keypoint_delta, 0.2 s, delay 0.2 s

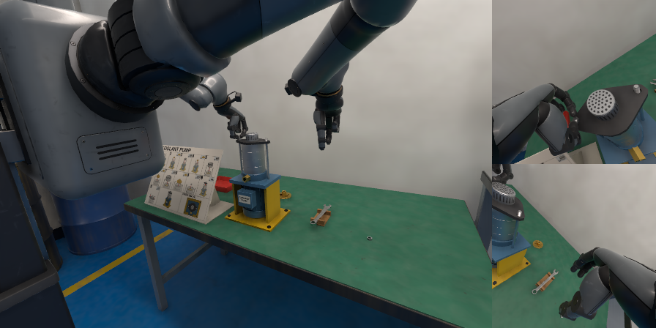R 214 136 658, 0 100 0, 40 0 92, 62, tips 17 8 123, 27 86 125, 6 86 125, -13 41 66. L -40 144 879, 1 100 0, -45 0 -89, 0, tips 17 -34 107, 25 -57 109, 6 -44 64, -13 -42 57. Base. Camera 456, -2 27 96, 100 8 0

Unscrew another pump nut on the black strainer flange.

R501500500497501496501501504t500500500i500500500m500500500r500500499 L500500497516501503484501495t501493497i500506496m500500499r500499499 B500500500
